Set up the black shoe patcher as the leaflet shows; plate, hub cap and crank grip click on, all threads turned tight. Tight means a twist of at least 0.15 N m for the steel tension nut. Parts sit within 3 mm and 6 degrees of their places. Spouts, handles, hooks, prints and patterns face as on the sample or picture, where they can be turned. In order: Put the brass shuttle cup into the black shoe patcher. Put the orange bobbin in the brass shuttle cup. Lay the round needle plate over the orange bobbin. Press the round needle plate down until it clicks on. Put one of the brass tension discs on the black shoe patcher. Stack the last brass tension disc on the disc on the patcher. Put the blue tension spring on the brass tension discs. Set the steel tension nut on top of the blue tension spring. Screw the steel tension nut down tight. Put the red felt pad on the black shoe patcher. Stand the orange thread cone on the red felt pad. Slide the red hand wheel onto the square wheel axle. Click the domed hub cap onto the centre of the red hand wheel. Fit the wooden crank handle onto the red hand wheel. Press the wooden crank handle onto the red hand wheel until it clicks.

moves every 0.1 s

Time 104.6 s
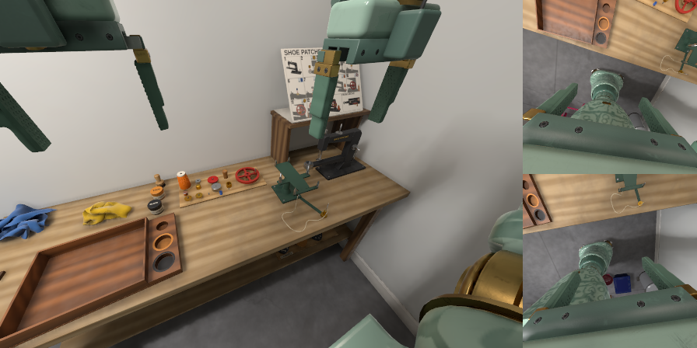C539 R536532312499600500589501545110e602506306 L459529298500600500589500545110e414494245 E473539

hold
R500497499 L500497499
R501491498e502487494 L501490498e503490496
R501483498e503476489 L501483498e505480494
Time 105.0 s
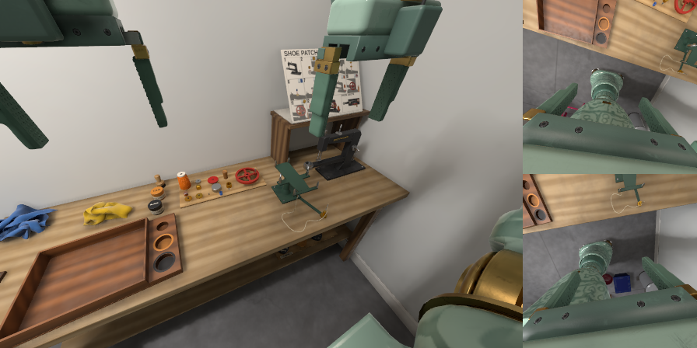C539 R536532312500600500589500545110e602505304 L459528298500600500589500545110e415493244 E473539

R501476497e503470487 L501476497501500500500e506476493
R501474498501500500500e502467484 L501474498e507476494
R500476500e502466482 L500476500e507477495
R499480501e501471487 L499480500e505479496
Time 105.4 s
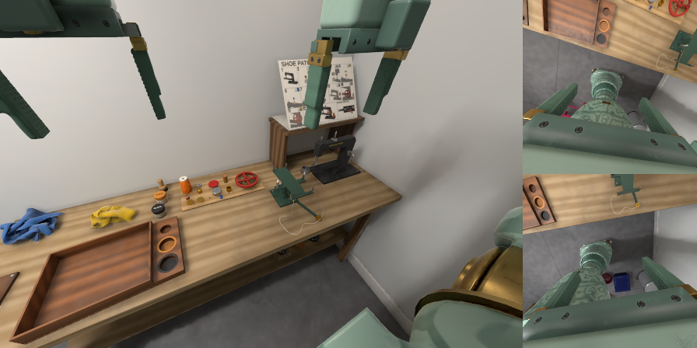C539 R534530316499600501589500545110e601501301 L457527302500600500589500545110e416493245 E473539

R500481500500501501500e501479496 L499481500e505480497
R501479499e502483499 L500481500e505480498
R502478497501500501500e503482497 L501481501e505481498
R502479496e503481496 L500482501e504481498
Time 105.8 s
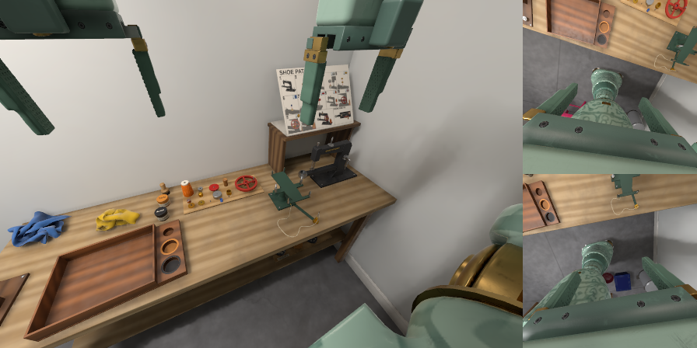C539 R534530317498600501590501544110e600501302 L456527305500600500589500545110e416492246 E473539

R502482496e504482497 L499486500e502482499
R501489497501500500500e503487498 L499492500e500488500
L499498500499500500500
hold
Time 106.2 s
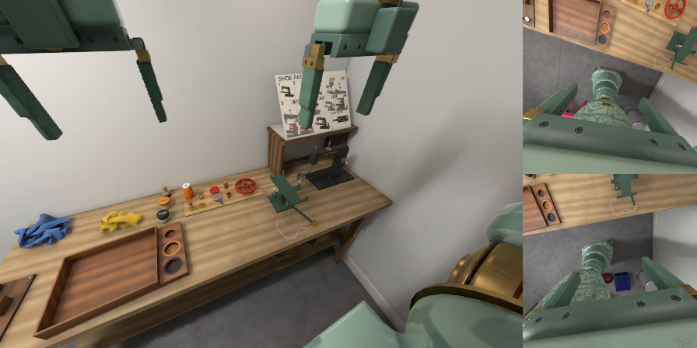C539 R533531318498600502590501544110e601500303 L455529306500600499589500545110e416492248 E473539

hold
hold
hold
hold
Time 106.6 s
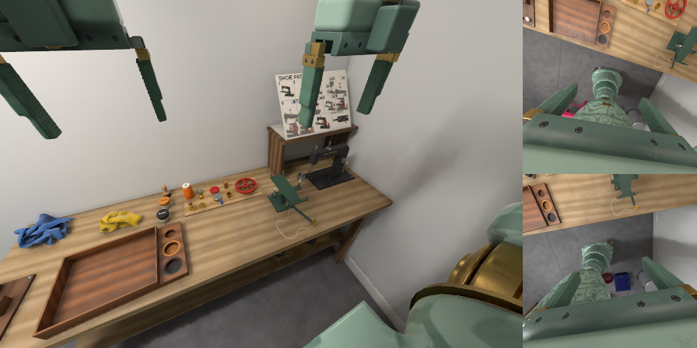C539 R533531318498600502590501544110e601500302 L455529306500600499589500545110e416492247 E473539

R499500500500501501500
R497501500499501502500
R494502499499501502500
R491502499498501503500
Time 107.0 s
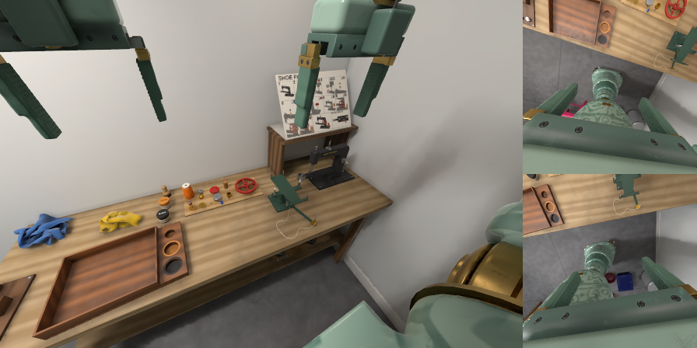C539 R531532318495600501590504543110e600501303 L455529306500600499589500545110e416492247 E473539

R488503498497502504500
R486505498497502505500
R483505497496503506500
R481505496495504507500
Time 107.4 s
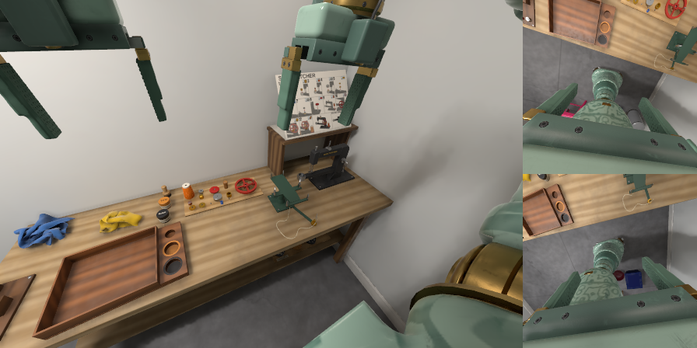C539 R524534317487599496591513539110e598503307 L455529306500600499589500545110e416492247 E473539

R478505495493505508500
R476506493491506509500e494513515
R474505492490507510500e494515516
R472503490488508511500e495516515
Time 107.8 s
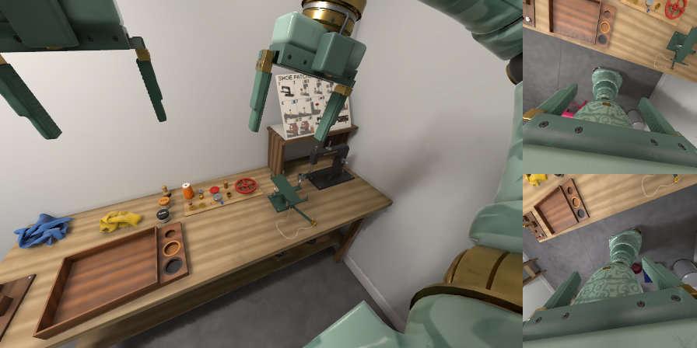C539 R513536314473595484592530526110e596507312 L455529306500600499589500545110e416492247 E473539

R471501488486509512500e494518515
R470499487483511512500e495520515
R469495487479513512500e495522515
R469491487476514513500e495523514
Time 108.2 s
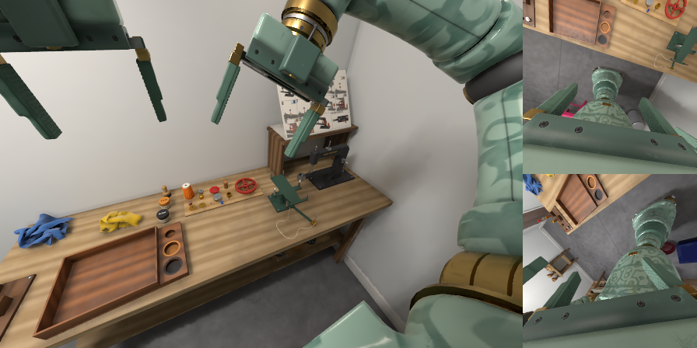C539 R500535309453581466587550499110e593515319 L455529306500600499589500545110e416492247 E473539

R470487487473515512500e495526514
R472482489469516511500e496528513
R473478492465517511500e499531511
R476473497462517510500e498533510
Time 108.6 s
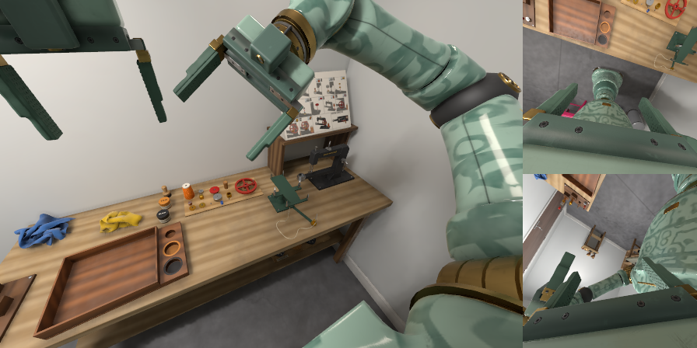C539 R487527305431550448572551453110e591527325 L455530306500600499589500545110e416492247 E473539

R480469504458517509500e500534508
R484466512454517507500e501534505
R489467521452515506500e500537504
R493475529451513504500e501540502
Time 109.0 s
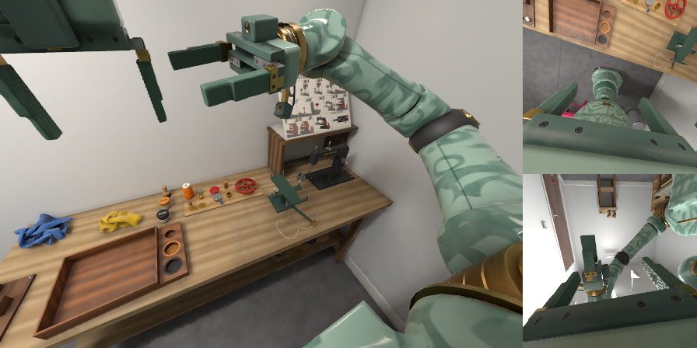C539 R481514312415505448552509415110e590542328 L455529306500600499589500545110e416492247 E473539

R494490534453511502500e500539500
R492509535458508500500e499540498
R491524534461506498500e497542496
R492533533462505497500e499543492
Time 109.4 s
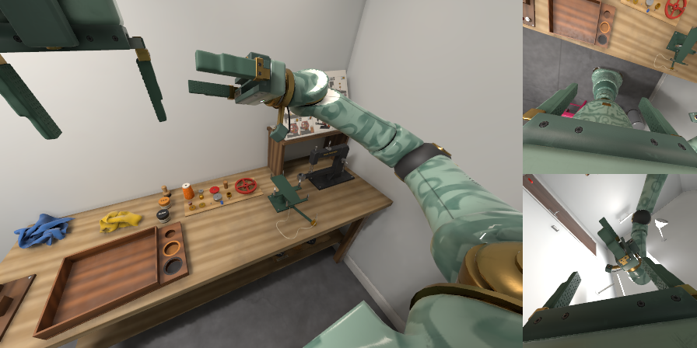C539 R478520327409478464542454422110e590559327 L455529306500600499589500545110e416492247 E473539

R495538533462505497500e500543489
R498542533462505497500e502543485
R501548534462506498500e504542481
R501553533460508498500e504541477
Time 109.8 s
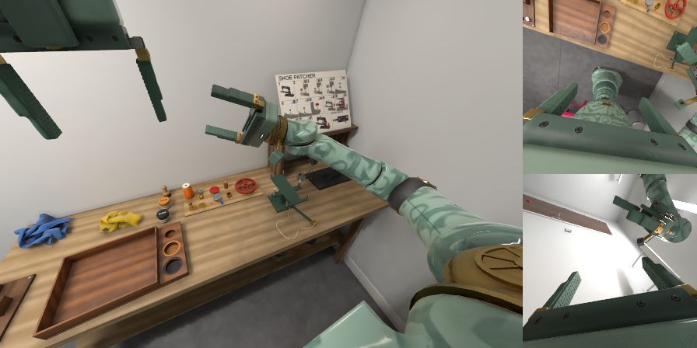C539 R477540342406467490534416459110e591578320 L455529306500600499589500545110e416492247 E473539

R495558529459511499500
R486553520464515500500
R480544511470516500500
R480538505473515499500
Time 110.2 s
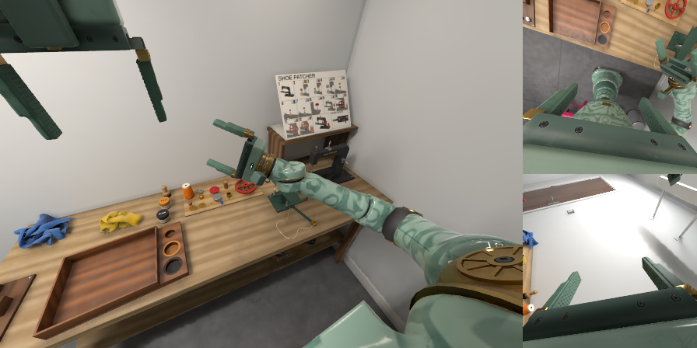C539 R471562350408471527530405500110e588594311 L455529306500600499589500545110e416492247 E473539

R484537502474514498500
R489538500473514497500
R493539498473514496500e487514492
R495540495473513495500e488511494
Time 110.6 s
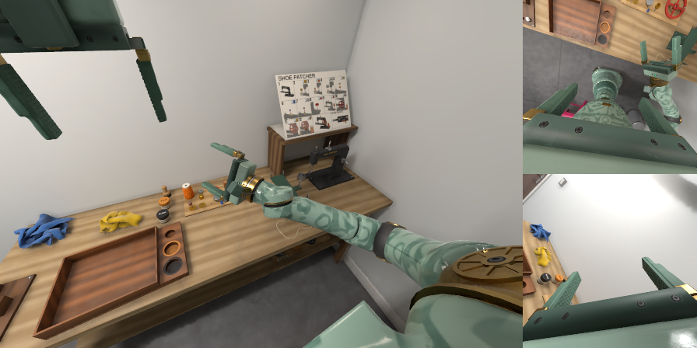C539 R467579350416491554530410533110e582602306 L455529306500600499589500545110e416492247 E473539

R499542494472513495500e488511493
R506544495470513495500e491509494
R513544499466514496500e495504497
R520545503462515498500e498500501 L501499500
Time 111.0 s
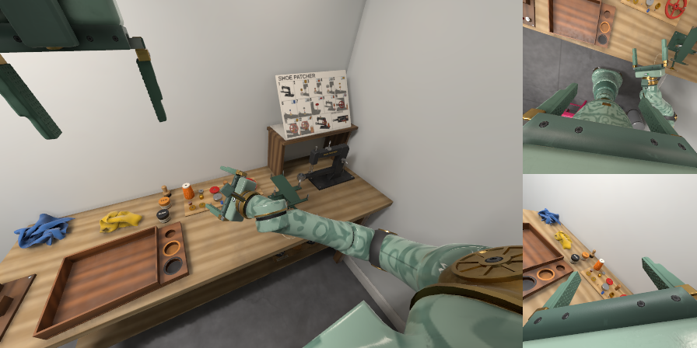C539 R470596348427521565534429561110e578606304 L455529306500600499589500545110e416492247 E473539

R524543504462517499500e501497503
R527539502464518498500e502495505
R528533499467518497500e503494506
R528528496470517497500e503494506
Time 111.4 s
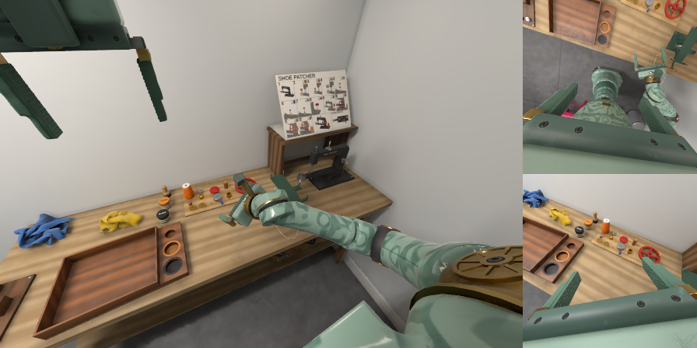C539 R483615348447561559556472578110e579604305 L455529306500600499589500545110e416492248 E473539

R527524493473517497500e503494506
R526521491476516496500e502494505
R525516491479515495500e502495505
R524512490482514494500e502495505
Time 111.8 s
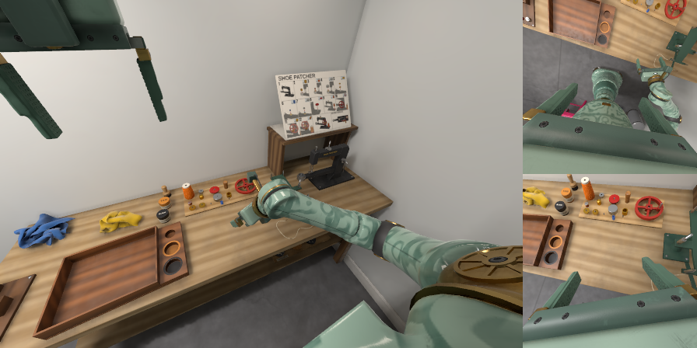C539 R494623344464582545573494568110e581602307 L455529306500600499589500545110e416492247 E473539

R522510490484512494500
R521507491486511495500
R519505492489510495500
R517503492491509495500
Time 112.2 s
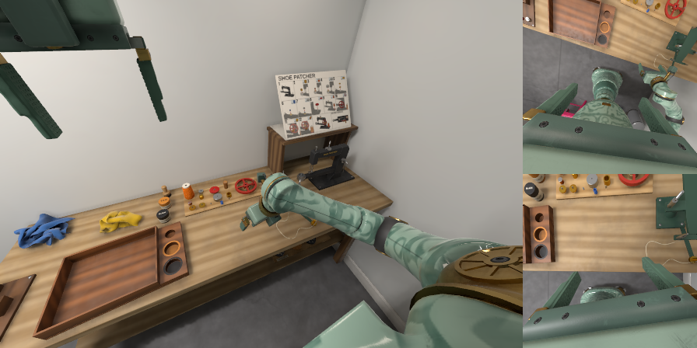C539 R503626340477592533583500556110e582600309 L455529306500600499589500545110e416492247 E473539

R515502493492507495500e500497503
R513501495493506496500e499499501
R510501495494505496500e500498502
R509500496495504497500e500497502
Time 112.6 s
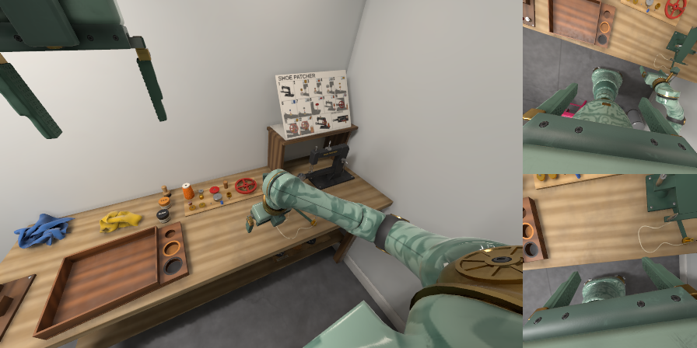C539 R508627338485596526588500548110e583599310 L455529306500600499589500545110e416492247 E473539

R507500497497504498500e501498501
R505500498498503498500e500499501
R503500498
R501500499
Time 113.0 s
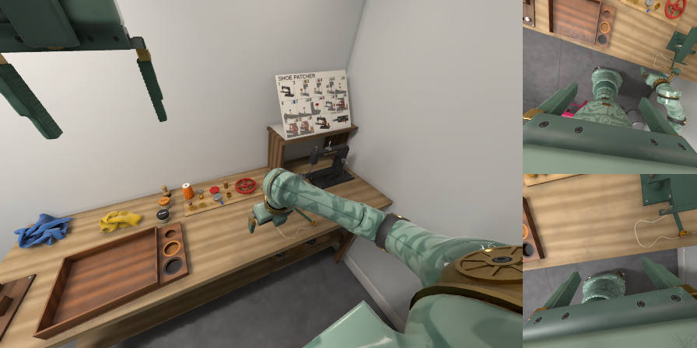C539 R510627337488596524589500545110e583598310 L455529306500600499589500545110e416492247 E473539

R501499500499500500500
hold
hold
R500500499
hold
hold
R500500499
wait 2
R500499499
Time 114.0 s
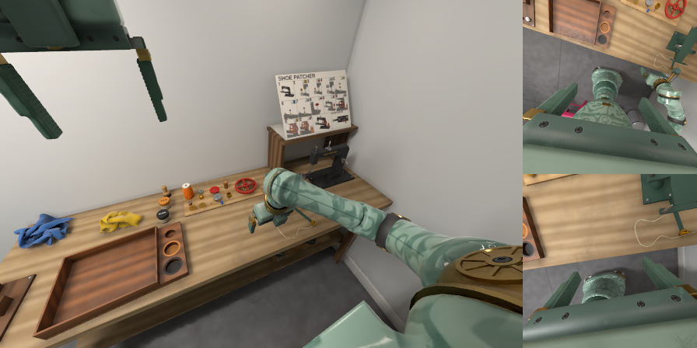C539 R511627337488597523589500545110e583598310 L455529306500600499589500545110e416492247 E473539

Re494509494
Re489518487
Re487519485
R500500500e491513489
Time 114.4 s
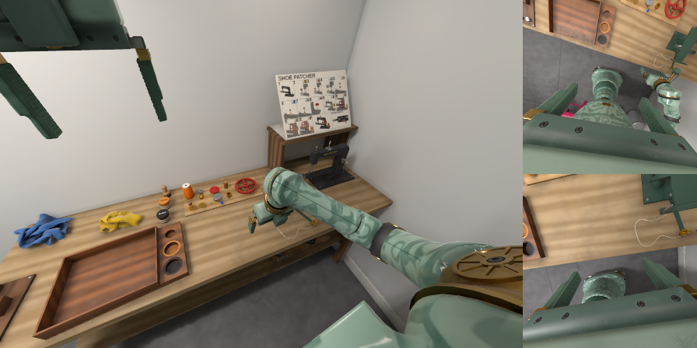C539 R510627337488597523589501545110e580604306 L455529306500600499589500545110e416492247 E473539

Re496505495
hold
hold
hold
B501500503
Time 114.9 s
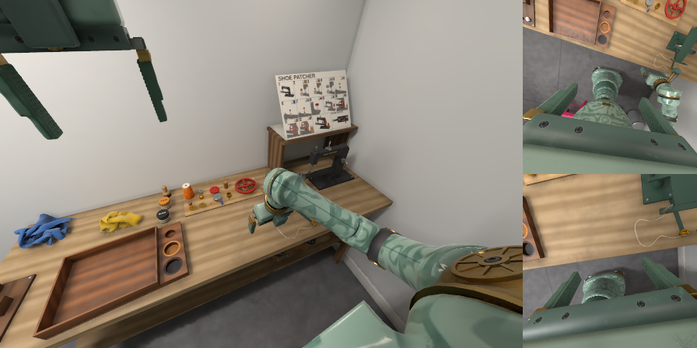C539 R510627337488597523589500545110e579605304 L455529306500600499589500545110e416492247 E473539

B505498509
B510496517
B515495526
B519494534
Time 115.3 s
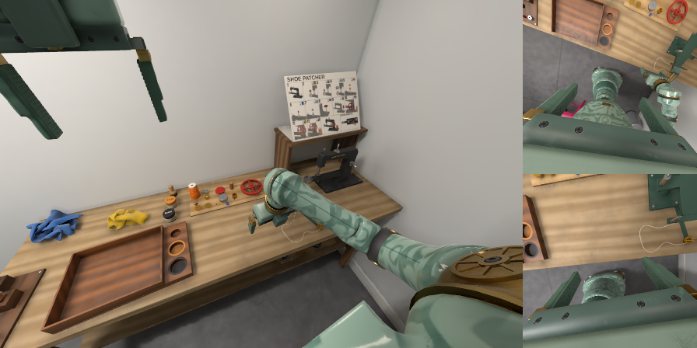C539 R510627337488597523589500545110e578605305 L455529306500600499589500545110e416492248 E473539

B523493539
B525493543
B526493546
B526492547
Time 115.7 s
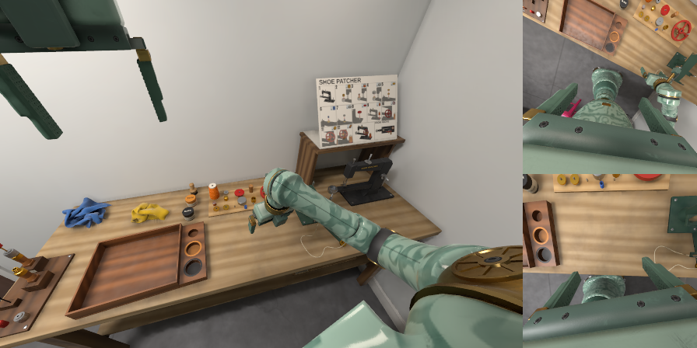C539 R510627337488597523589500545110e579605304 L455529306500600499589500545110e416492247 E473539

B526492545
B524493542
B522494538
B518494532
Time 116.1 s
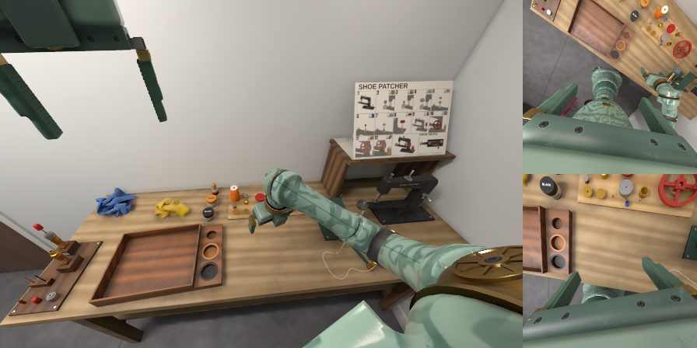C539 R510627337488597523589500545110e579605304 L455529306500600499589500545110e416492247 E473539

B514495525
B509497516
B504499507
B503498506
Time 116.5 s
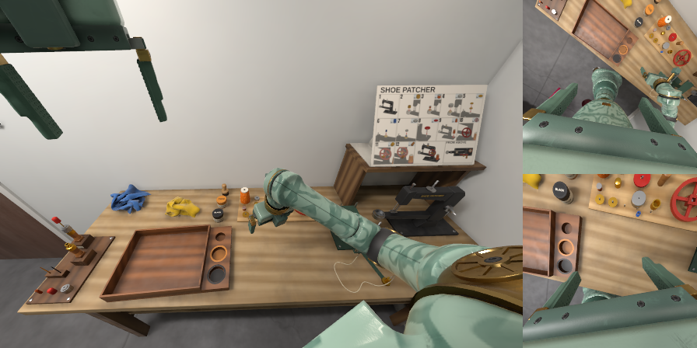C539 R510627337488597523589500545110e579605304 L455529306500600499589500545110e416492247 E473539

B507495514
B512491525
L499501503500500500500 B517487535
B521484543
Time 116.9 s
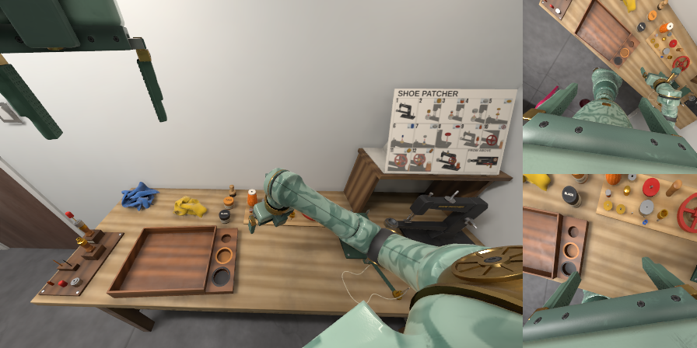C539 R510627337488597523589500545110e579605304 L455529306500600500589500545110e416492248 E473539

B524482549
B525481552
B525481553
B524482550
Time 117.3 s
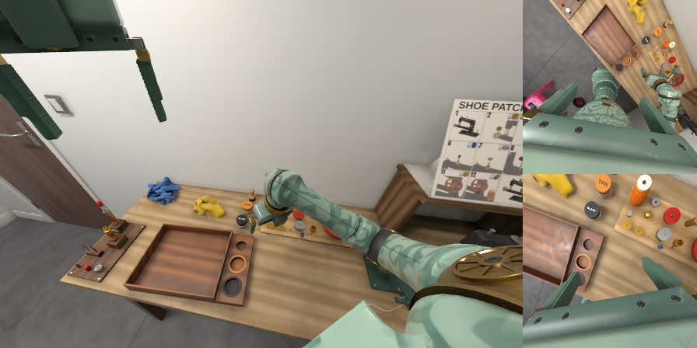C539 R510627337488597523589500545110e579605304 L455529306500600500589500545110e416492247 E473539

B522484545
B519486538
B514490529
B508494518
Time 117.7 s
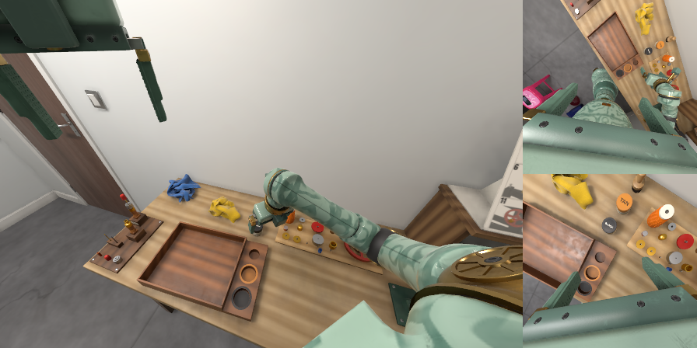C539 R510627337488597523589500545110e579605304 L455529306500600499589500545110e416492247 E473539

hold
L501499497
hold
hold
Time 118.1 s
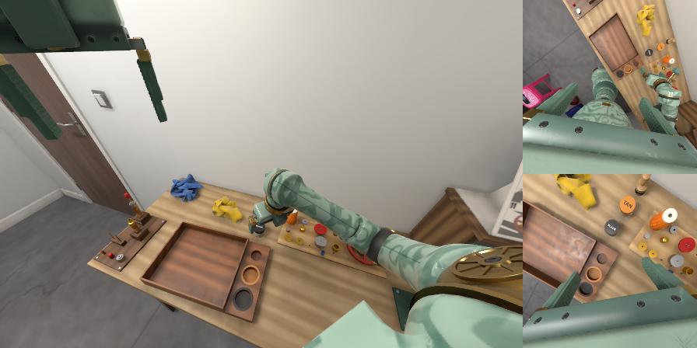C539 R510627337488597523589500545110e579605305 L455529306500600500589500545110e416492248 E473539

hold
hold
hold
E497500
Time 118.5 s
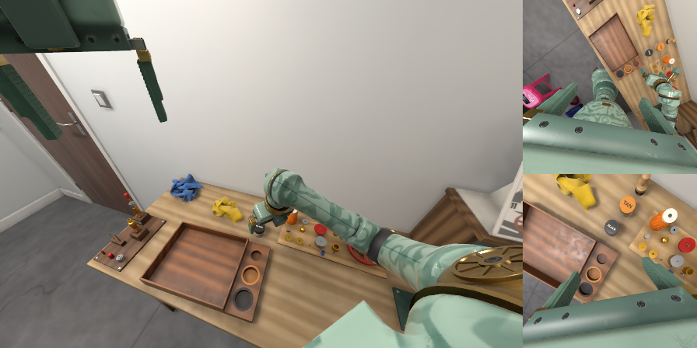C539 R510627337488597523589500545110e579605304 L455529306500600500589500545110e416492248 E473539

E479502
E449505
E418508
E399510
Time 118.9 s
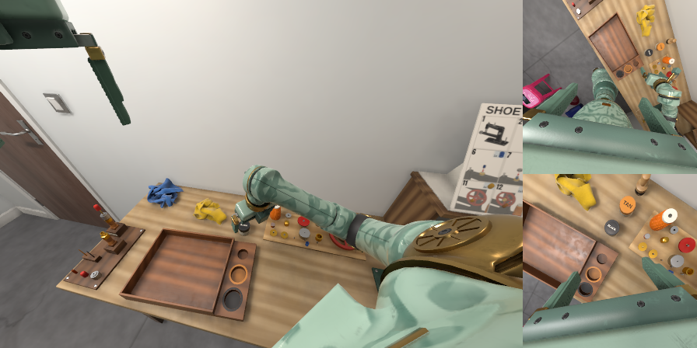C540 R491627337484597520580500560110e564605316 L442529296500600500580500560110e414492232 E463540

E399510
E419508
E451505
hold
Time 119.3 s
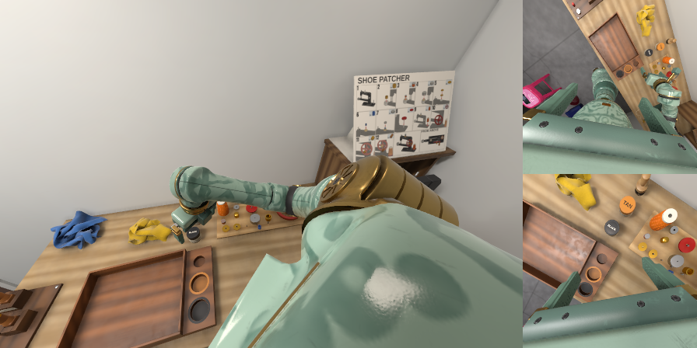C542 R453626325478597513552500585110e528604333 L422528269500600500553500585110e420491199 E442542

hold
hold
hold
hold
hold
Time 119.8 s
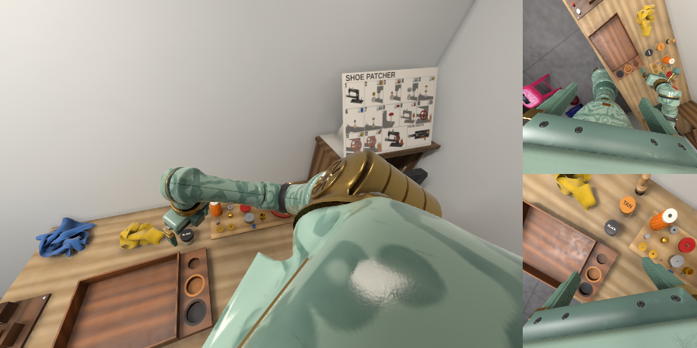C542 R450626323478597513550500587110e525604333 L421528267500600500550500586110e420491197 E440542

R509503507500504500460
R519507515500508500460
R528510522500511500460
R534512527500514500467e540499500
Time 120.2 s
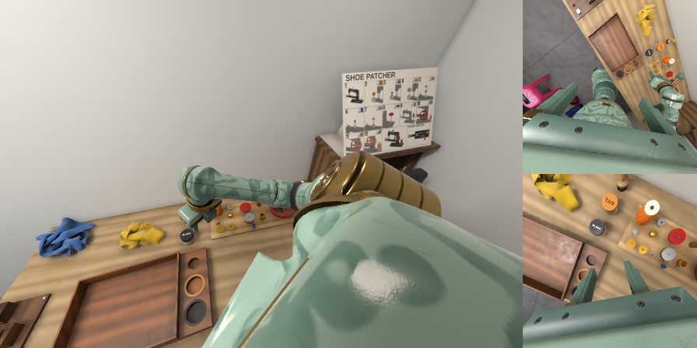C542 R459630331479597515561500579038e534603335 L421528267500600500550500586110e420491197 E440542

R537514530500516500500e543498498
R538515530500516500500e543494498
R539515531500516499500e542492497
R539514531500516499500e539491495
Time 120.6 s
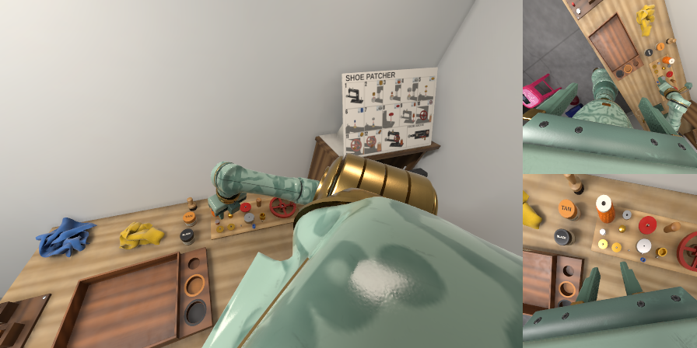C542 R476636344484597519579501562037e553601333 L421528267500600500550500586110e420491197 E440542

R539514530501517500500
R539515530501516500500
R539515531500516499500
R539516531500516499500e525496487
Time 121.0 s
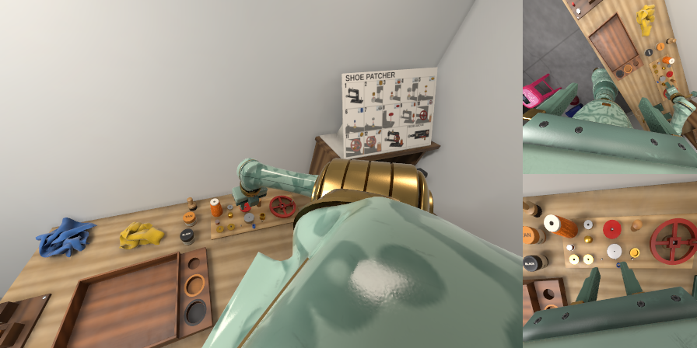C542 R493643358489597523591501541037e568597330 L421528267500600500550500586110e420491197 E440542

R536521528501515500500
R532528524501513500500
R522535516501509499500
R513539509500506499500
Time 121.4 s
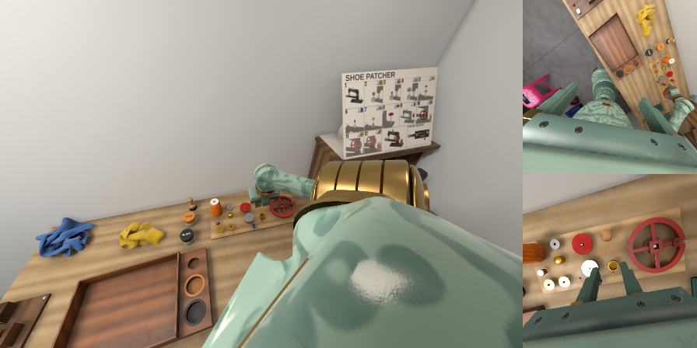C542 R506656367494597525597500524037e574599323 L421528267500600500550500586110e420491197 E440542

R505533504
R500522500
R499511498
hold
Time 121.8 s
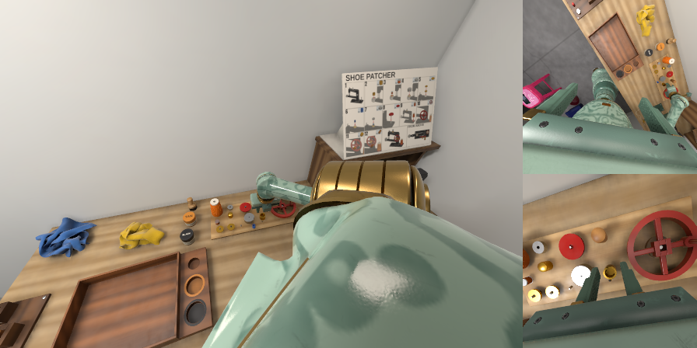C542 R506665368494597525597500523037e573602320 L421528267500600500550500586110e420491197 E440542

hold
hold
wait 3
R499506496
R498512494501500501500
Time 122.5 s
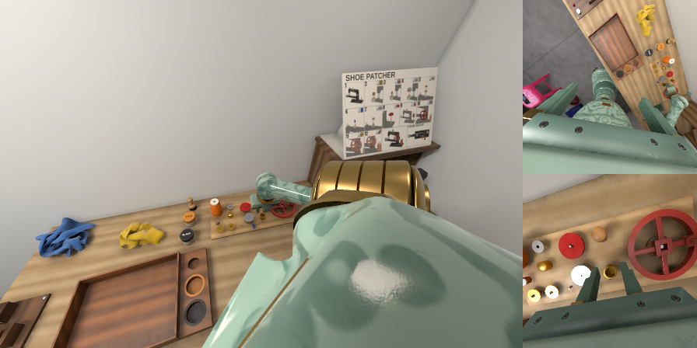C542 R506666367494597525597500523037e573602319 L421528267500600500550500586110e420491197 E440542

R498514495
R500512497
R500507499
hold
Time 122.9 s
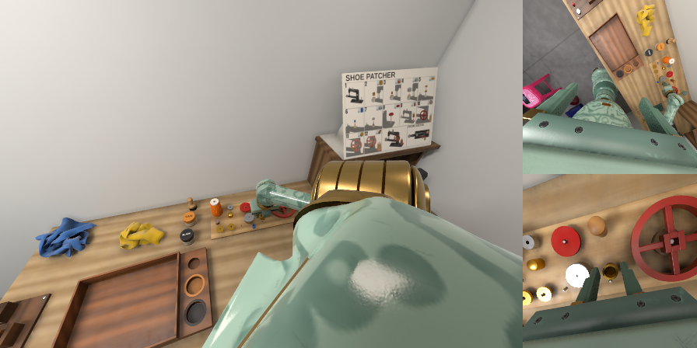C542 R506671366493596525597501523037e572604317 L421528267500600500550500586110e420491197 E440542

hold
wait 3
R500499501
hold
hold
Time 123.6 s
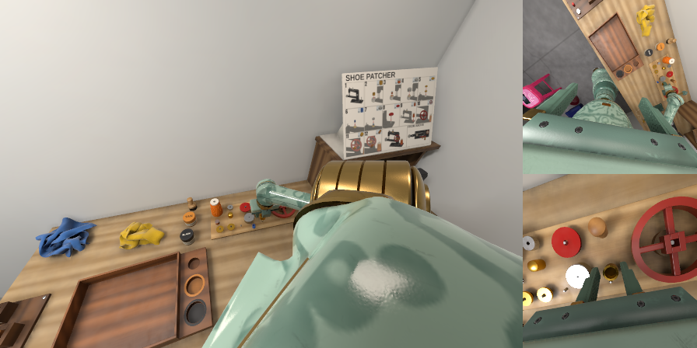C542 R506671366493596526597501523037e572604317 L421528267500600500550500586110e420491197 E440542

hold
R500499500500500500485
hold
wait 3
R500500500500501500494
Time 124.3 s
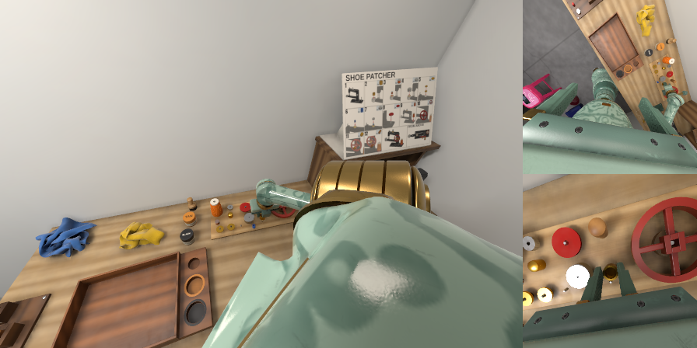C542 R506671366493596525597501523026e572604317 L421528267500600500550500586110e420491197 E440542

hold
R500500500500500500500
hold
R500493500
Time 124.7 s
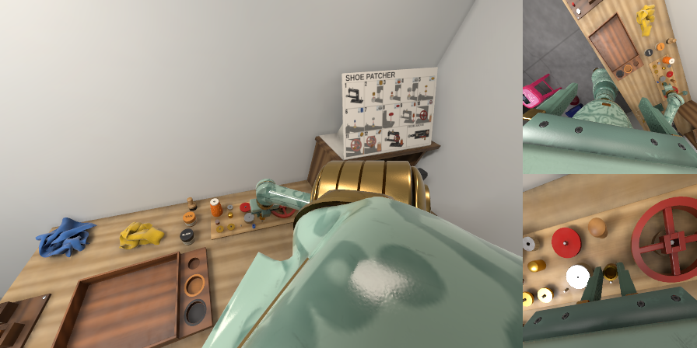C542 R506670366494597525597500523026e571604318 L421528267500600500550500586110e420491197 E440542

R500482500
R501469499
R501457499
R506451500500501500500
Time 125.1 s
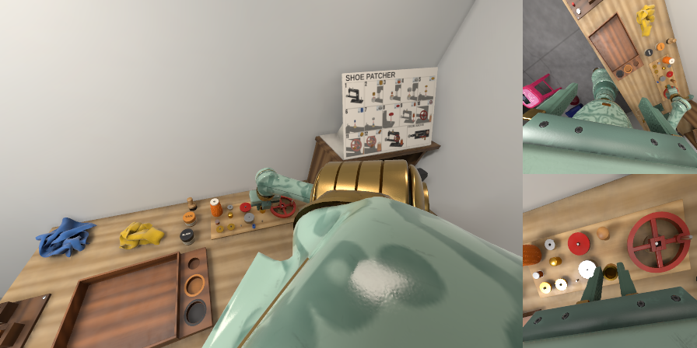C542 R506655366493596526597501522026e575600320 L421528267500600500550500586110e420491197 E440542

R515452499499504499500
R527458498499508499500
R538467498500512500500e526485487
R546473497500515500500e527489477
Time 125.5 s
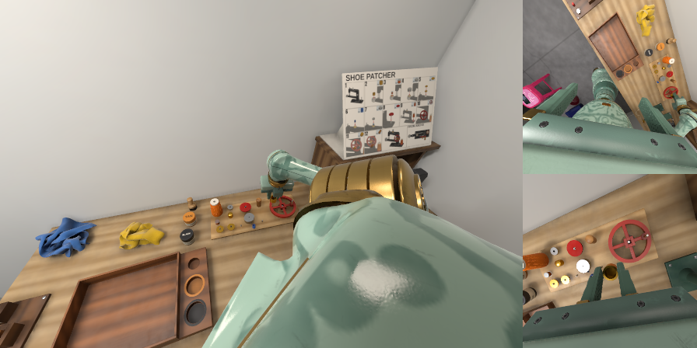C542 R519638365496596526600501509026e584592320 L421528267500600500550500586110e420491197 E440542

R550477497500516499500e526488475
R551479497500516499500e524488473
R551481496499516499500e522490471
R552483496499517499500e519490470
